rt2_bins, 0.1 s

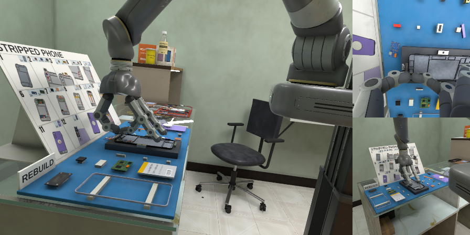R 554 228 48, -3 0 -100, -96 -26 3, 0, tips 0 -13 158, 30 121 160, 0 10 160, -30 117 164. Base. Camera 192 749 240, 34 -92 -21, -93 -37 10

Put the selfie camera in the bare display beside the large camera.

0 128 128 126 128 128 128 255 128 128 128 128 128 128 128 128 128 128 128 128 128 128 128
